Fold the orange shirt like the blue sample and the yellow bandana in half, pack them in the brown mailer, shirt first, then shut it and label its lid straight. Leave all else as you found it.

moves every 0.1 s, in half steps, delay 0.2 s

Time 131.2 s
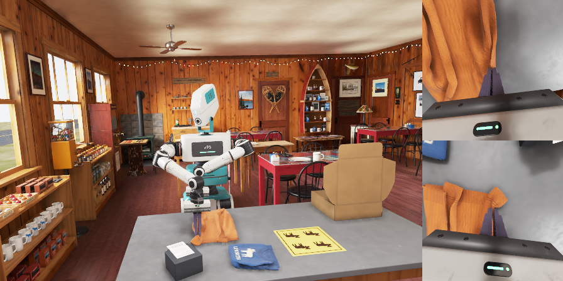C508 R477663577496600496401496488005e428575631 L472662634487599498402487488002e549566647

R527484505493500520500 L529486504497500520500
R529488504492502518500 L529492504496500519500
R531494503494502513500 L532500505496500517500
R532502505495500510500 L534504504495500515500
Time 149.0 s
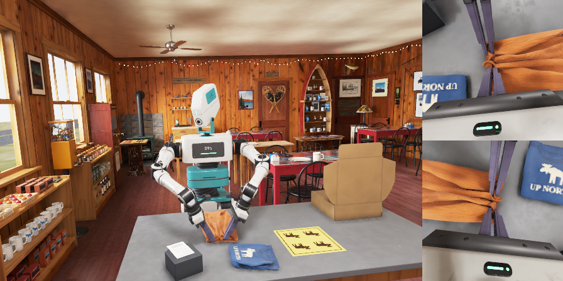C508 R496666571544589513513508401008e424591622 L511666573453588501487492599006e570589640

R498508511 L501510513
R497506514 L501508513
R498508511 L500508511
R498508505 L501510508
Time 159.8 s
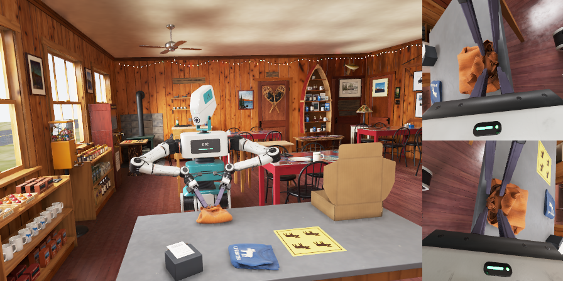C508 R486661664551577461511449415028e379592676 L501661666461577449489551585027e599589701

R486480520521500505500 L511480524522502502500
R482462513520500503500 L517464517520502501500e519442512
R481452505516502503500 L519454512513500501500e521438516
R481450496511504502500 L523452504511498500500
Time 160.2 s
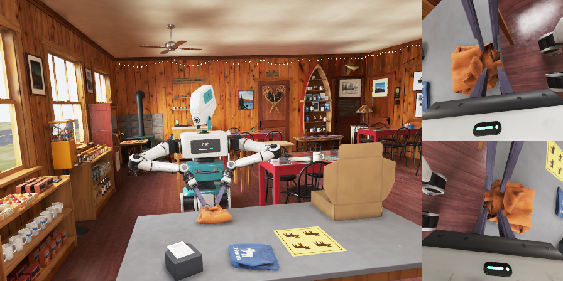C508 R483658668549583473512462408028e378587676 L502658671459583461488537592027e601583702

R487460482512512504500 L529458493510498498500
R494470468515520507500e514464486 L536464482507500495500
R498478460516524509500 L539468474506498493500
R499480458515526507500 L541472472507498491500
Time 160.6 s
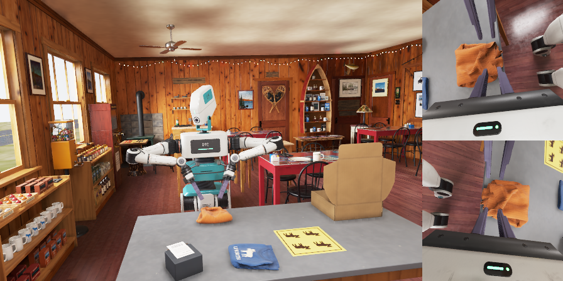C508 R480648666545586478506472404028e375578677 L508648671460586467488530595027e605570706

R500484460515528507500 L541474472507498491500
R500482460514528508500 L542474471505498492500
R500482460514526508500 L542474471505498492500
R500482460514526508500 L542474471505496492500
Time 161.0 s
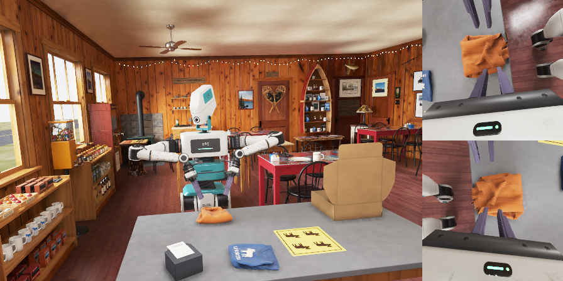C508 R480644657536591481488484402028e380572673 L517641664466589471488526596027e608563710

R500482460515526505500 L541474472505496492500
R501482459515526505500e529478487 L541476472505498492500
R501484463513522506500e529482487 L537476473505498492500
R499484470511520507500 L532480477504498494500
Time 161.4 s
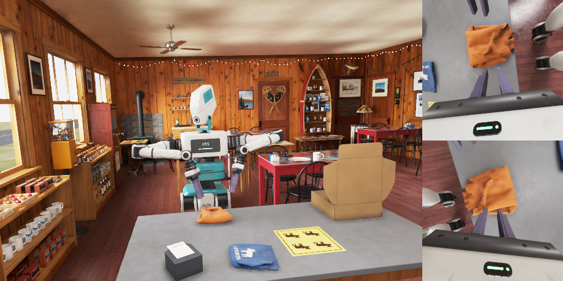C508 R480640648528595485469495405028e386569669 L526636658472593474488523597027e609560713

R500488478508516503500 L523484483502498495500
R501494485503510503500 L517490489
R499496492 L509494495
R499498496500502500500
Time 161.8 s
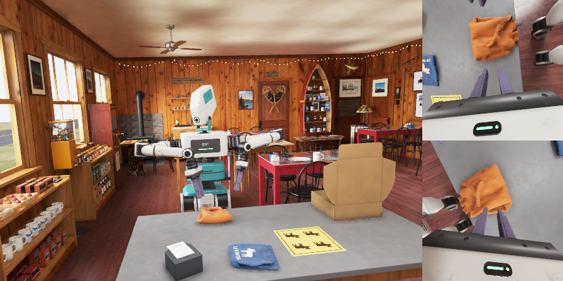C508 R480637642523597489456500410028e391566667 L533631654476594477488521597027e609558713

R500500500
R500502500500500500500
L499502498
R501502497500496500500 L496504495503500501500
R503506492499490498500 L492508490
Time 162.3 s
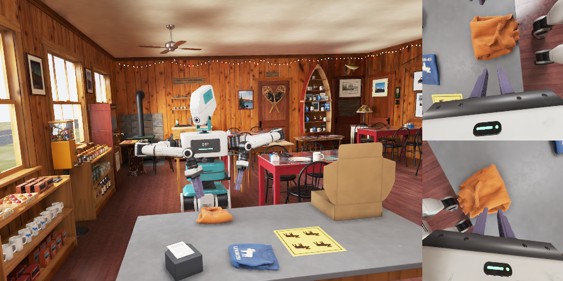C508 R480636641522597489455501411028e392566667 L533631653477594477487521597027e609558714

R504510488498486494500 L487514483504500505500
R504512483499482492500 L483518477507502506500
R506512481499476492500 L479520472507502508500
R507516478499474492500 L475522469508500510500
